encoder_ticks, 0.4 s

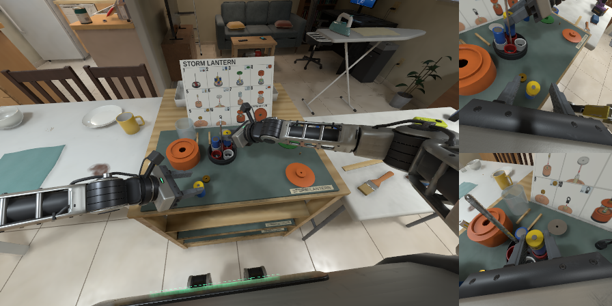R joints 63 38 -90 93 40 -23 -147, 554 -46 900, 58 58 -57, 71 -71 0, 32. L joints 59 63 -98 131 26 -25 -145, 351 78 907, 40 -68 -62, -86 -50 0, 59. Torso joints 459. Base. Head -6 51. Camera 116 -8 1326, 63 -7 -78, -11 -99 0
2764,2482,1027,3105,2500,1789,376,32,2715,2762,928,3536,2340,1762,400,59,459,0,0,2048,1978,2628

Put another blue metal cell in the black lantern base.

2734,2472,1030,3076,2473,1816,381,0,2715,2762,929,3536,2340,1761,401,59,459,0,0,2048,1979,2628
